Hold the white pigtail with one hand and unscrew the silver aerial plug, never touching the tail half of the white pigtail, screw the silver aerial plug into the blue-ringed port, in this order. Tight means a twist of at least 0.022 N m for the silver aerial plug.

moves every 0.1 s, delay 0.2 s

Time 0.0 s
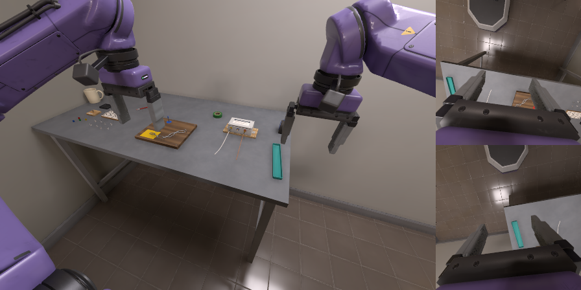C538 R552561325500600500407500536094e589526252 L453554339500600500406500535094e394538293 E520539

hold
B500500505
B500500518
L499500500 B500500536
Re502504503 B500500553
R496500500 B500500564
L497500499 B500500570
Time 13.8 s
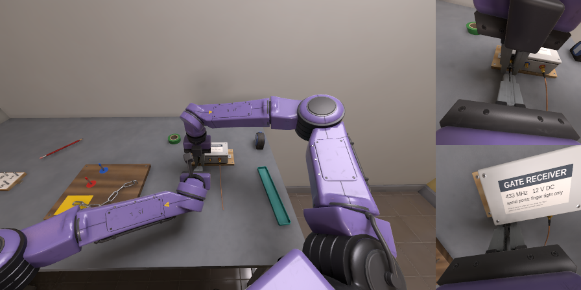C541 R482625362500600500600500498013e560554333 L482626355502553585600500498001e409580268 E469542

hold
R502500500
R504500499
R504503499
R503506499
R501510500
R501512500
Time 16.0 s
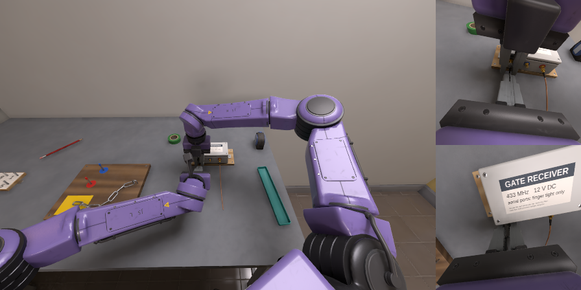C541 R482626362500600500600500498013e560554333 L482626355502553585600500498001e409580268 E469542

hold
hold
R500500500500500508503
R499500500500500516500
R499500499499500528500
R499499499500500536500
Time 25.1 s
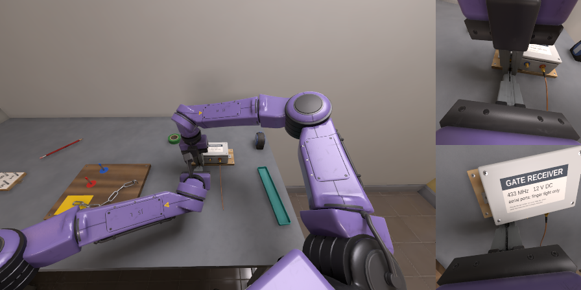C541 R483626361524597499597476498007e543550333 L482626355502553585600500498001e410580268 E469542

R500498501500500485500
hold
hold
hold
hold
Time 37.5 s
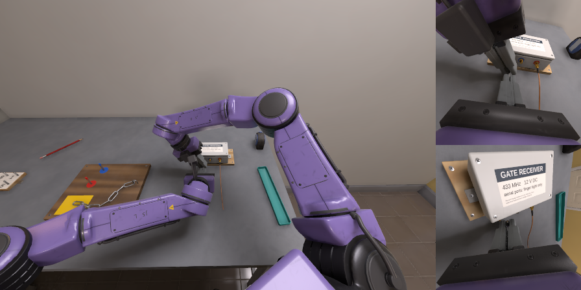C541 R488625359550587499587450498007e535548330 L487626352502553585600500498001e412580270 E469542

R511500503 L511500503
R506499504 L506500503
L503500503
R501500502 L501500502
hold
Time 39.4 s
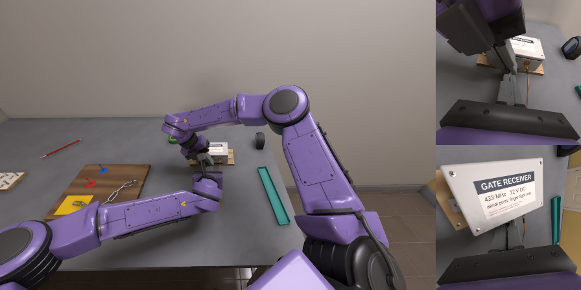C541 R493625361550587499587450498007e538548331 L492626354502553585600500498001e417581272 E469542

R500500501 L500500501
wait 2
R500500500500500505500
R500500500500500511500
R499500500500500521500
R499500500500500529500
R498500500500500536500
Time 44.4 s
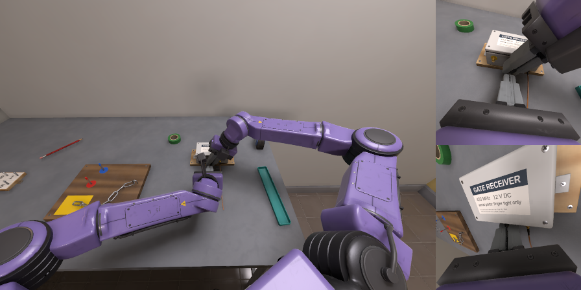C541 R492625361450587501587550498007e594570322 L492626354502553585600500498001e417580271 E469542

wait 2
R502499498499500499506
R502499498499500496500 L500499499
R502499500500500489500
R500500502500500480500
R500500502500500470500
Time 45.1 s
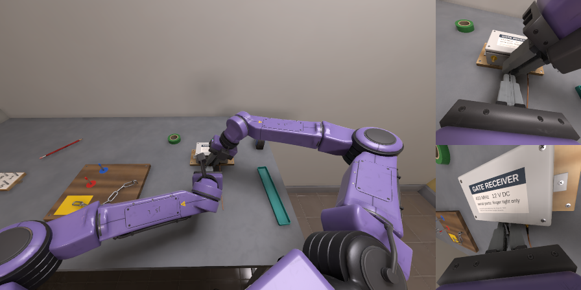C541 R492625361453588501588547498013e592569323 L492626354502553585600500498001e417580272 E469542

R500500502500500464500
R501499501500500466500
R501499501501500472500
R499499500501501482500
R497499500
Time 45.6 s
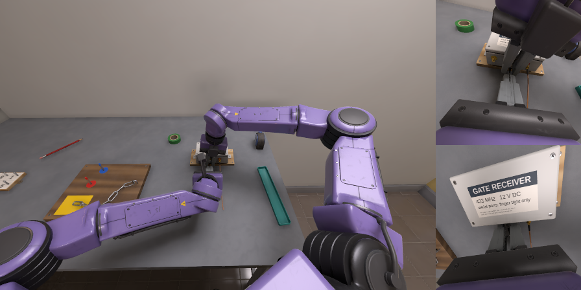C541 R492626361492600500600508498013e574558331 L492626354502553585600500498001e417580271 E469542

R497504499500500496500
R498508499
R498512499
R499513500
R499514500
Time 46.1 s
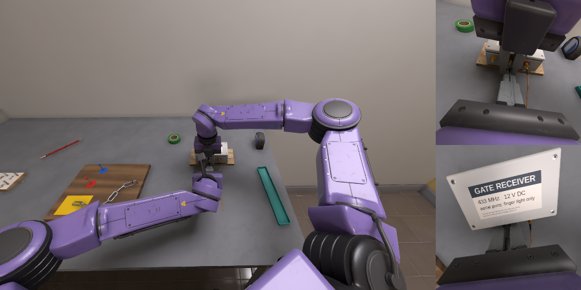C541 R492627362500600500600500498014e568556332 L492626354502553585600500498001e417580271 E469542

R499513500
R503510499
R505507499 L500500500
R505500500
R504492500
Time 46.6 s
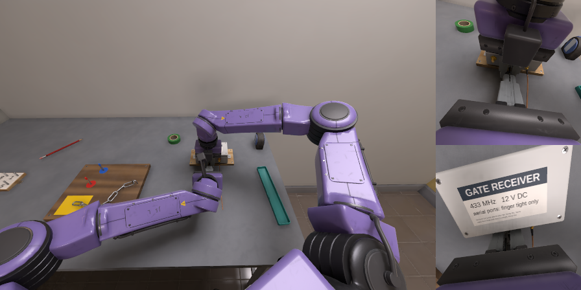C541 R492632361500600500600500498013e569558332 L492626354502553585600500498001e417580271 E469542

R503488500
R503485499
R502485499
R500486499
R497489500
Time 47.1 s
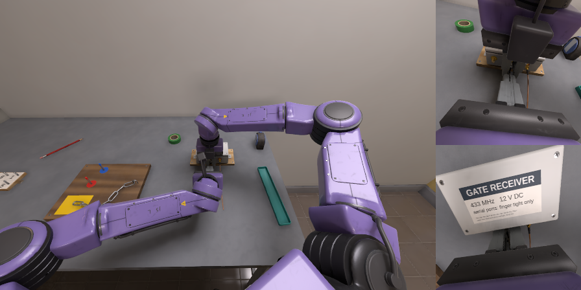C541 R493628361500600500600500498014e570557332 L492626355502553585600500498001e417580271 E469542

R494494500
R494501500
R495508500
R498511500
R499513499
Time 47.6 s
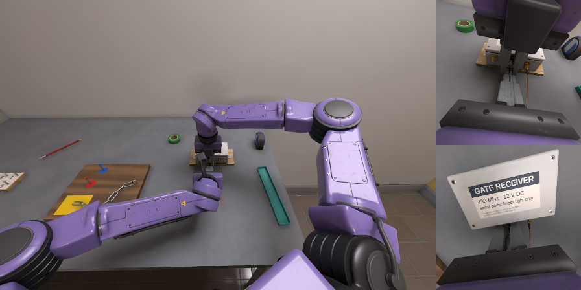C541 R492626362500600500600500498014e569556332 L492626355502553585600500498001e417580272 E469542

R499514499
R499514499
R503510500
R506507499
R505500500
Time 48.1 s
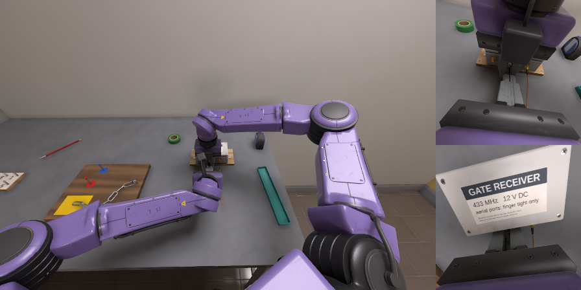C541 R492631362500600500600500498014e568558333 L492626355501552585600501498001e417580272 E469542

R504492500
R503488500
R503485500
R502485499
R500486499
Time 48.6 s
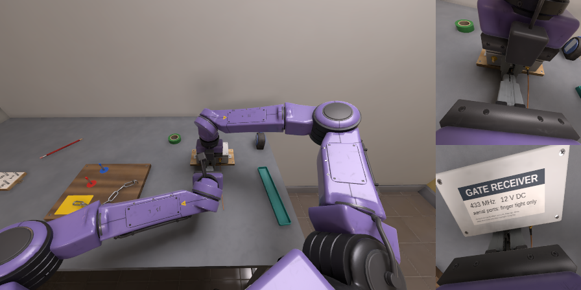C541 R493629362500600500600500498014e570557332 L492626355502553585600500498001e417580272 E469542

R497489499
R494494499
R494501500
R495507500
R498511500
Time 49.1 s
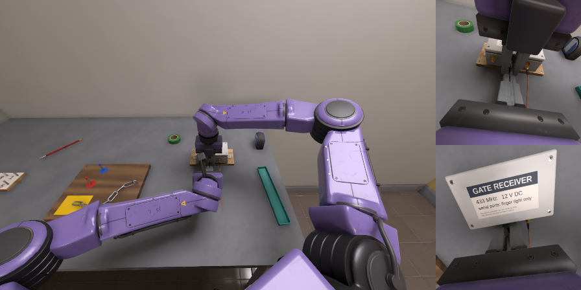C541 R492626361500600500600500498013e569556332 L492626355502553585600500498001e417580272 E469542

R499513500
R499514500 L500500500
R500513500
R503510499
R505507499
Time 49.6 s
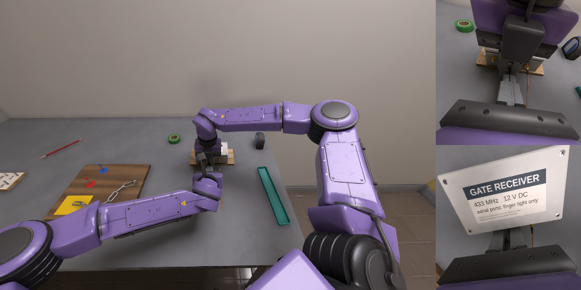C541 R492630362500600500600500498014e568557333 L492626355501553585600500498001e417580272 E469542

R505500500
R504493500
R503488500
R503485499
R502485499
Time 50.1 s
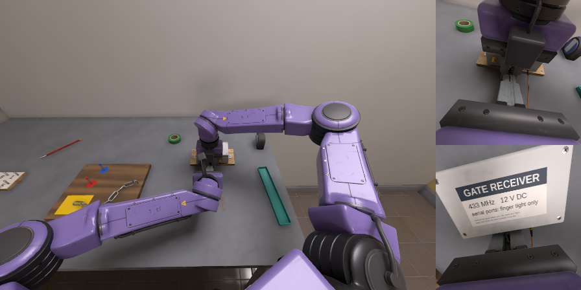C541 R493630362500600500600500498014e570558332 L492626355502553585600500498001e418580272 E469542

R501486499
R499489500
R498493500
hold
hold
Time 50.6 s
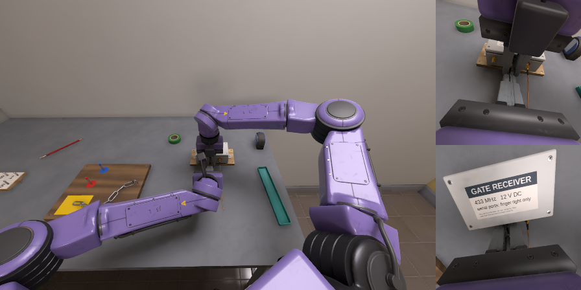C541 R493626362500600500600500498013e570556331 L492626355502553585600500498001e417580272 E469542

hold
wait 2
R498500500
R496501500
R496504499
R497508499
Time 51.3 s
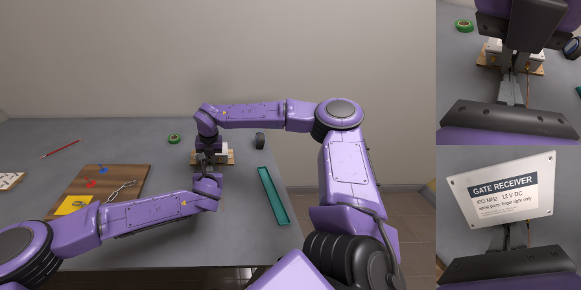C541 R492625362500600500600500498013e569556332 L492626355502553585600500498001e417580272 E469542

R499511499
R499514499
R498514500
R499513500
R502510500
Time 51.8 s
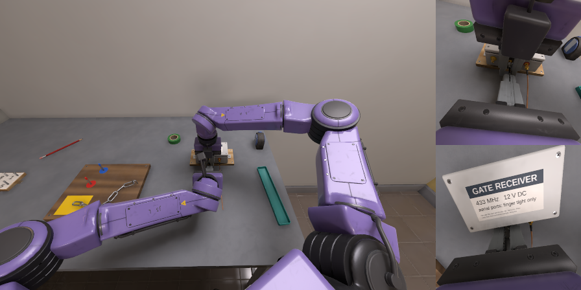C541 R492629362500600500600500498014e568557332 L492626355501553585600500498001e417580272 E469542

R505507499
R505500500
R504493500
R503488500
R503486500
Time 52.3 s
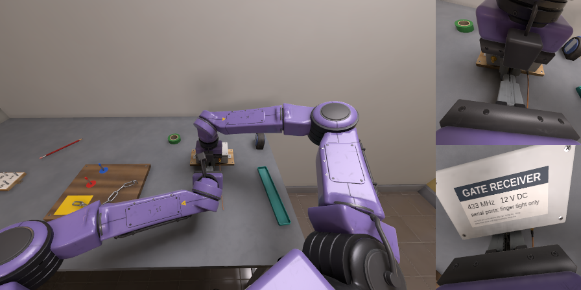C541 R493631361500600500600500498014e570558332 L492626355502553585600500498001e418580271 E469542

R503485499
R500486499
R497489499
R494494499
R494501500
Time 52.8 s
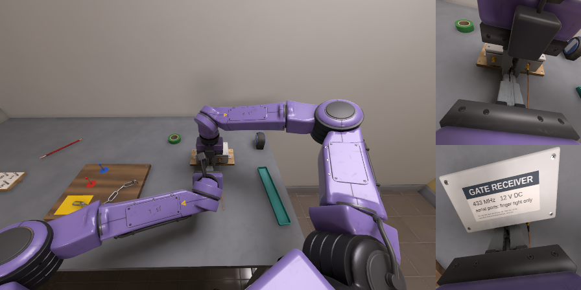C541 R493627361500600500600500498014e570556331 L492626355502553585600500498001e418580272 E469542

R495507500
R498511500
R499513500
R499514499
R499514500
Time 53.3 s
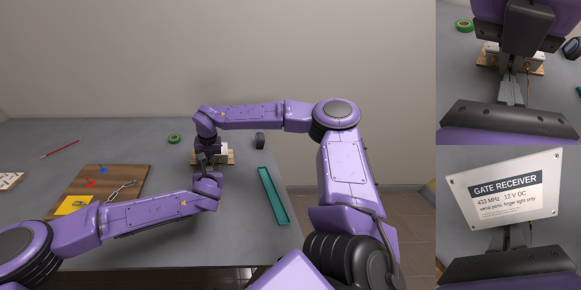C541 R492628362500600500600500498014e568557332 L492626355502553585600500498001e417580272 E469542

R503510499
R506507499
R505500500
R504492500 L500499499
R503488500
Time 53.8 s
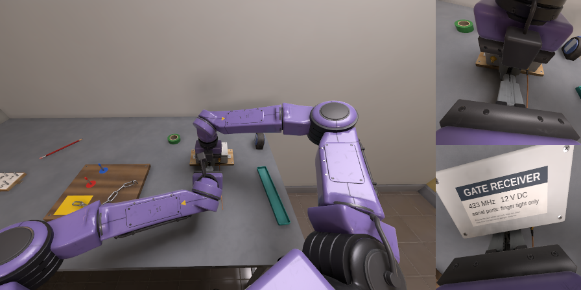C541 R493632361500600500600500498014e569558332 L492626355502553585600500498001e418580271 E469542

R503486500
R502485499
R500486499
R497489499
R494494499
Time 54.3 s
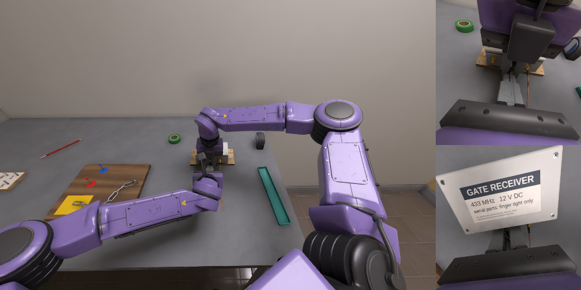C541 R493628361500600500600500498014e570556331 L492626355502553585600500498001e418580271 E469542

R493501500
R495507500
R498511500
R499513499
R499514499
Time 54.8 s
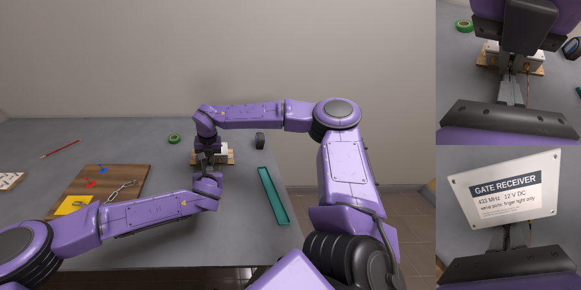C541 R492627362500600500600500498014e568556332 L492626355502553585600500498001e418580272 E469542

R499514500
R503510500
R506508499
R506503499
R504496500
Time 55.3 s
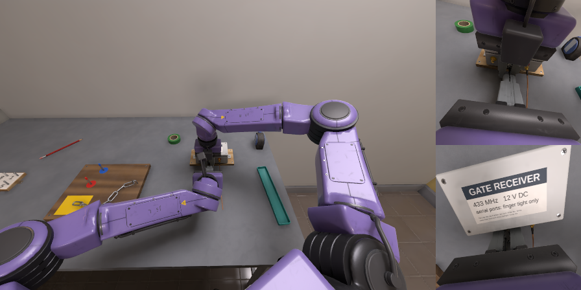C541 R492630362500600500600500498014e568558333 L492626355501552585600501498001e417580272 E469542

R504489500 L500499499
R503486500
R503484500
R501485499
R499489500
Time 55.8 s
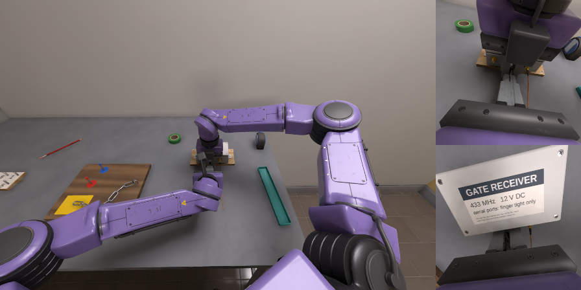C541 R493629361500600500600500498014e570557332 L492626355502553585600500498001e418580272 E469542

R498492499
R498496499
R498498499
hold
hold
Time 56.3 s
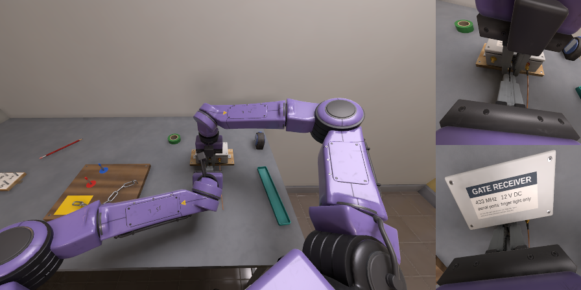C541 R493626361500600500600500498013e569555331 L492626355502553585600500498001e417580272 E469542

hold
hold
R500500500500500493503
R501500500500500484500
R502500500500500472500
R502500499500500464500
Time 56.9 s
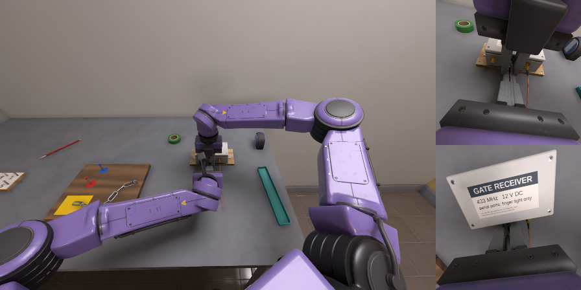C541 R492626362503600500600497498016e566554332 L492626355502553585600500498001e417580272 E469542

R502499499500500463500
R501498499501500468491
R500498499501500479500
hold
hold
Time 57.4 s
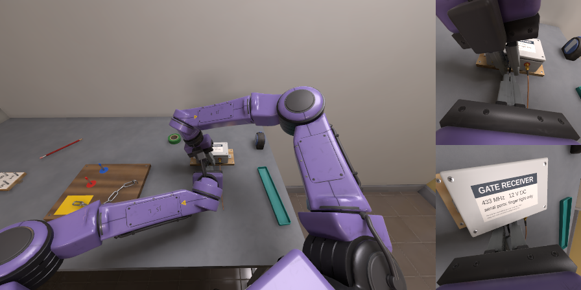C541 R494626361545590499589455498008e541548331 L492626355502553585600500498001e418580272 E469542

R500498500500500499497
hold
hold
hold
hold
